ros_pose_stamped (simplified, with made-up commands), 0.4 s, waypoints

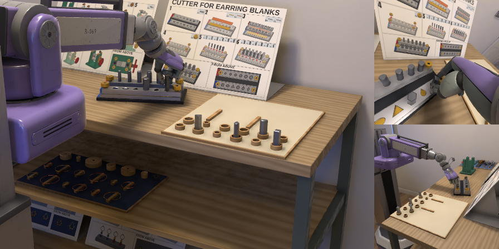R 689 2 69, 18 28 -94, 80 -61 -2, 0, tips 16 41 122, 16 64 123, 7 34 76, -8 30 70, -18 31 62. Base. Camera -864 -854 626, 83 42 -37, 45 -89 1
pose: {position: {x: 0.6887, y: 0.0015, z: 0.0695}, orientation: {x: -0.884, y: -0.436, z: -0.145, w: 0.085}}
gripper: {position: 0.0000}
thumb: {thumb_x: 0.0157, thumb_y: 0.0412, thumb_z: 0.1217}
index: {index_x: 0.0156, index_y: 0.0643, index_z: 0.1225}
middle: {middle_x: 0.0068, middle_y: 0.0335, middle_z: 0.0758}
ring: {ring_x: -0.0080, ring_y: 0.0295, ring_z: 0.0698}
little: {little_x: -0.0176, little_y: 0.0312, little_z: 0.0624}
base: {forward: 0.0000, left: 0.0000, turn_left: 0.000}

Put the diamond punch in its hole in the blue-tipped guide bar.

pose: {position: {x: 0.6903, y: 0.0026, z: 0.0697}, orientation: {x: -0.898, y: -0.436, z: -0.041, w: 0.041}}
gripper: {position: 0.0005}
thumb: {thumb_x: 0.0150, thumb_y: 0.0458, thumb_z: 0.1202}
index: {index_x: 0.0158, index_y: 0.0619, index_z: 0.1225}
middle: {middle_x: 0.0068, middle_y: 0.0342, middle_z: 0.0794}
ring: {ring_x: -0.0080, ring_y: 0.0295, ring_z: 0.0708}
little: {little_x: -0.0167, little_y: 0.0311, little_z: 0.0651}
